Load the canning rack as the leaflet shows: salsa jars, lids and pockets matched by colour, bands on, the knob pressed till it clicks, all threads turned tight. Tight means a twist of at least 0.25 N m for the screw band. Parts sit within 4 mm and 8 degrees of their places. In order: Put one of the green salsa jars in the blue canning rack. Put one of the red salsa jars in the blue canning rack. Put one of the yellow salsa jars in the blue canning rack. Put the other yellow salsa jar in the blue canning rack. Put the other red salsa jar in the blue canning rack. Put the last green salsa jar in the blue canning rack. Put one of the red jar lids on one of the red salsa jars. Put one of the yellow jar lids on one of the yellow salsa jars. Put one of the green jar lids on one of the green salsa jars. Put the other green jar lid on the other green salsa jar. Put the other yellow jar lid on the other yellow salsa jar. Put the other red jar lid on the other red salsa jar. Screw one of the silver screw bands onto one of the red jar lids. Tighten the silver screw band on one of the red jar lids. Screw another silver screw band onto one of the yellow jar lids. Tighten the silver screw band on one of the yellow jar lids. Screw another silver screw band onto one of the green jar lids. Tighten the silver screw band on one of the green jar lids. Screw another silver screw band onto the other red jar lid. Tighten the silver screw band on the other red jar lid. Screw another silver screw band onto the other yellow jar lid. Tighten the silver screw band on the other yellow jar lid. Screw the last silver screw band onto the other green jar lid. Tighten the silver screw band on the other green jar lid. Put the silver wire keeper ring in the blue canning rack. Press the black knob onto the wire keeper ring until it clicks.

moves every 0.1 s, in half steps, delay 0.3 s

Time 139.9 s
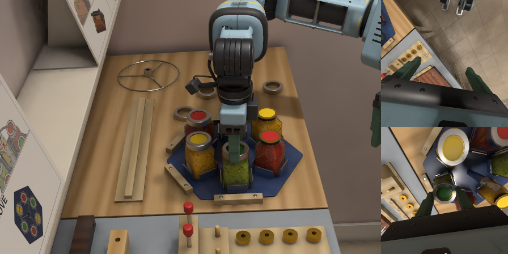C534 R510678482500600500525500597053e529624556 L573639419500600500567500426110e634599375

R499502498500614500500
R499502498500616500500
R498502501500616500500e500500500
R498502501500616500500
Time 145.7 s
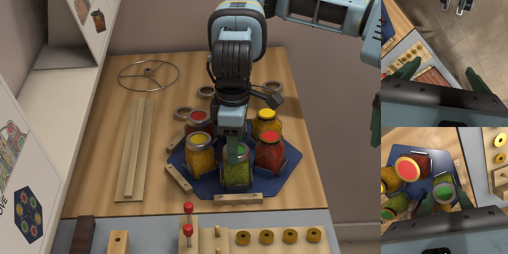C534 R510679482501600500471501404053e529622555 L573639419500600500567500426110e634599375

R499500498498582501500e500502500
R499500498499566503500
R499500498499552503500
R499500498500532500500
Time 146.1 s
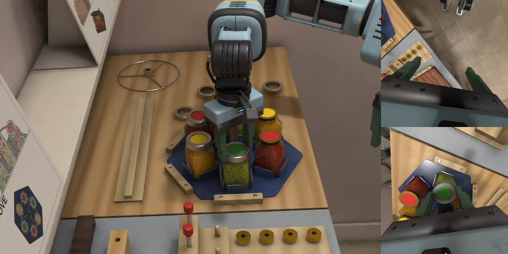C534 R510679482501600500412501453053e529622556 L573639419500600500567500426110e634599375

R497500499500512500500
hold
hold
R498500501500516500500
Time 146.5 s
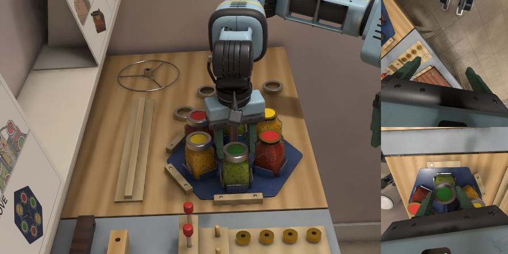C534 R510679482501600500402501482053e529622556 L573639419500600500567500426110e634599375

R498500501500530500500
R500500500500522500500
R499500498
hold
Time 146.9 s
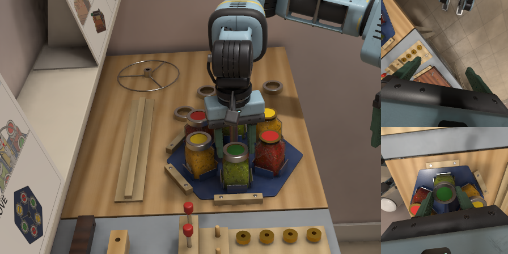C534 R510679482501600500401501490053e529622556 L573639419500600500567500426110e634599375

hold
R499500498500504500510
hold
hold
hold
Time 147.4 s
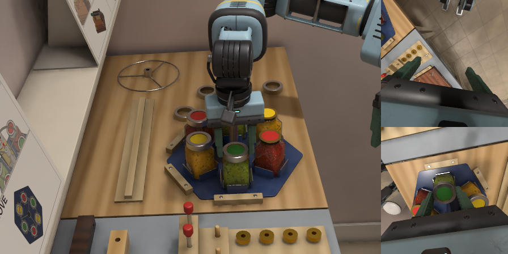C534 R510679482501600500400501495053e529621556 L573639419500600500567500426110e634599375

R501496502
R501488502
R500480500
R498474501500498500500
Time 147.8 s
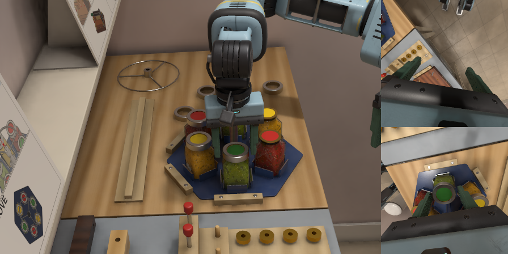C534 R510679482501600500400501496063e529621556 L573639419500600500567500426110e634599375

R495462510500482500505
R488446526500458500500e508498516
R484446538500438500500e511504526
R480466548500426500500e514508529
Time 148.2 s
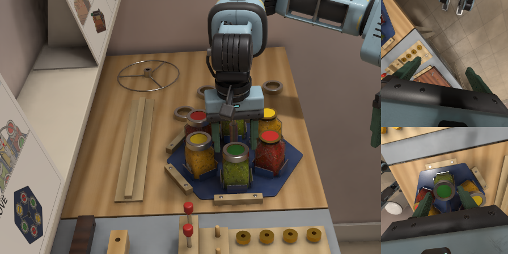C534 R510675482501600500400501496063e530620556 L573639419500600500567500426110e634599375

R478482551500420500500e515512531
R476492553500418500500e515516531
R478498551500418500500e515520531
R478504551500416500500
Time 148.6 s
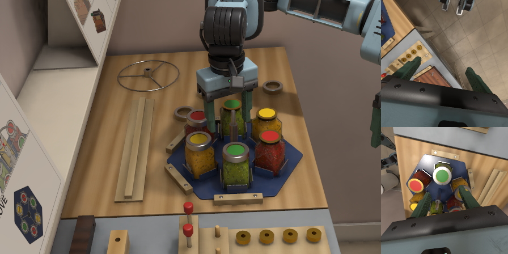C534 R506665490501600500411500454068e532621561 L573639419500600500567500426110e634599375

R478510551501416502500
R478512551501416502500
R478512551502416499500
R478514551502416499500
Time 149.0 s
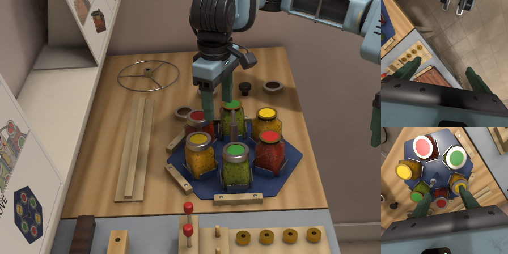C534 R502664501501600499455500410068e536625568 L573639419500600500567500426110e634599375

R478518551500416500500
R479520553500416500500
R479520553500418500500
R478522551500418500500
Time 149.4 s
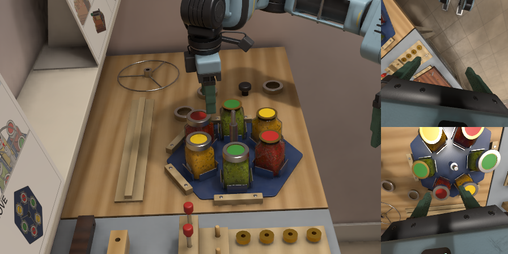C534 R497667513501600500518500402068e540628574 L573639419500600500567500426110e634599375

R477524550500416500500
R478526551501416502500
R478528551501416502500
R478530551500416500500
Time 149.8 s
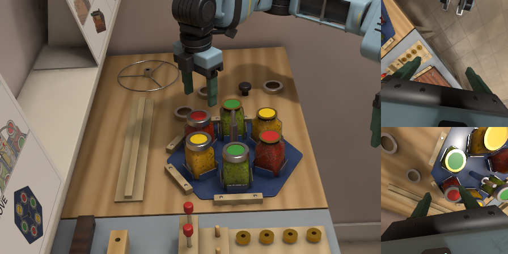C534 R492671524501600500573499431068e544633579 L573639419500600500567500426110e634599375

R480530550500416500500
R478534551500416500500e511508514
R480536550500420500500e509502511
R480540548501424502500
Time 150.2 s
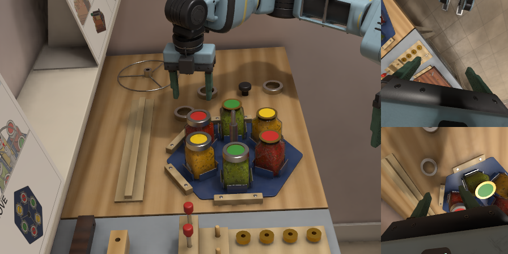C534 R488678536501600500599499488068e547636582 L573639419500600500567500426110e634599375

R484536538501438502500
R489528524500462500500
R495520510500480500500
hold
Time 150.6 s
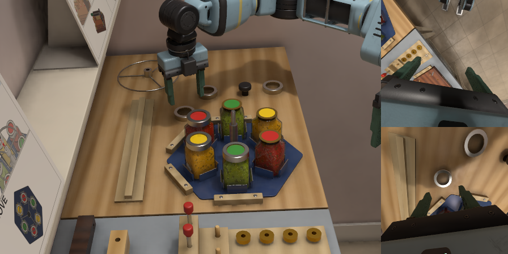C534 R483686547500600500588500548068e549638584 L573639419500600500567500426110e634599375

hold
hold
R500512500
R502526499
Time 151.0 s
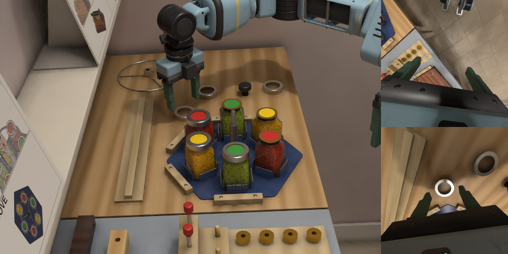C534 R482690550500600500577500564068e550638585 L573639419500600500567500426110e634599375

R502534499
R500536500
R498526501
R500514500500500500476
